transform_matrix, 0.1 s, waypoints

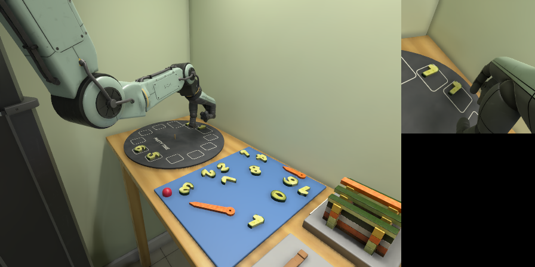R 160 583 913, 1 2 -100, 31 95 2, 33, tips 21 20 132, 21 92 134, 8 52 89, -14 48 79. Base. Camera 415 -185 1270, -28 85 -44, 95 32 0
matrix: -0.950 0.312 0.007 0.160 0.312 0.950 0.021 0.583 0.000 0.022 -1.000 0.913; gripper: 0.033; thumb: 0.021 0.020 0.132; index: 0.021 0.092 0.134; middle: 0.008 0.052 0.089; ring: -0.014 0.048 0.079
base: 0.000 0.000 0.000

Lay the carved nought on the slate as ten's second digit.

matrix: -0.974 0.227 0.005 0.178 0.227 0.974 0.020 0.567 0.000 0.021 -1.000 0.913; thumb: 0.021 0.020 0.133; index: 0.021 0.093 0.135
base: 0.000 0.000 -0.001
